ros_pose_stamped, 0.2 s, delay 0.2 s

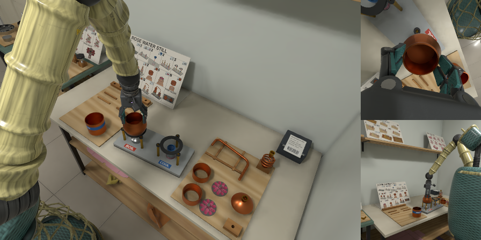R 584 -219 174, 0 1 -100, -54 84 1, 78. Base. Camera 30 -694 913, 63 28 -72, 46 -89 5
pose: {position: {x: 0.5838, y: -0.2188, z: 0.1741}, orientation: {x: 0.279, y: -0.960, z: -0.004, w: 0.001}}
gripper: {position: 0.0780}
base: {forward: 0.0000, left: 0.0000, turn_left: 0.000}

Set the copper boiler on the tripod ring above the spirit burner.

pose: {position: {x: 0.5833, y: -0.2194, z: 0.1738}, orientation: {x: 0.279, y: -0.960, z: -0.004, w: 0.000}}
gripper: {position: 0.0942}
